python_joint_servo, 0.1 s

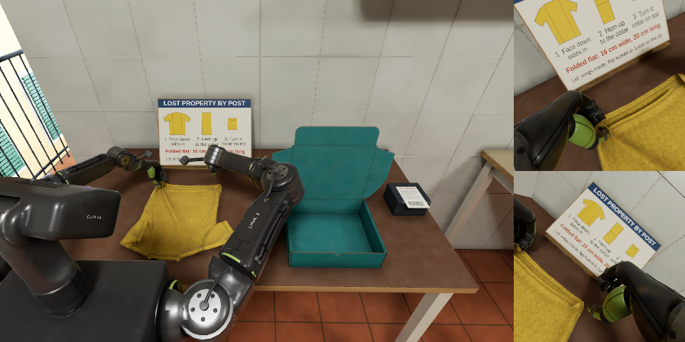R joints 109 31 -115 84 -118 42 -117, 667 -126 915, 25 5 -97, 95 17 26, 34, tips 15 22 124, 21 71 126, 4 71 125, -12 72 122, -27 74 109. L joints 88 23 -94 55 90 -48 33, 687 104 834, -8 -31 -95, -99 10 5, 18, tips 15 -29 125, 21 -61 125, 4 -62 125, -12 -62 121, -28 -63 109. Torso joints 295. Base. Camera -219 -316 1572, 80 2 -60, 2 -100 -1
right.servo_j([1.895, 0.541, -1.999, 1.461, -2.058, 0.727, -2.046])
right.gripper.move(0.034)
right.move_thumb(0.015, 0.022, 0.124)
right.move_index(0.021, 0.071, 0.126)
right.move_middle(0.004, 0.071, 0.125)
right.move_ring(-0.012, 0.072, 0.122)
right.move_little(-0.027, 0.074, 0.109)
left.servo_j([1.543, 0.410, -1.634, 0.967, 1.567, -0.829, 0.584])
left.gripper.move(0.018)
left.move_thumb(0.015, -0.029, 0.125)
left.move_index(0.021, -0.061, 0.125)
left.move_middle(0.004, -0.062, 0.125)
left.move_ring(-0.012, -0.062, 0.121)
left.move_little(-0.028, -0.063, 0.109)
torso.move(0.295)
base.move(0.000, 0.000, 0.000)

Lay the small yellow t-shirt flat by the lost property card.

right.move_thumb(0.015, 0.023, 0.124)
left.servo_j([1.542, 0.397, -1.641, 0.954, 1.542, -0.810, 0.587])
left.gripper.move(0.021)
left.move_index(0.021, -0.065, 0.125)
left.move_middle(0.004, -0.065, 0.125)
left.move_ring(-0.012, -0.066, 0.121)
left.move_little(-0.028, -0.067, 0.109)
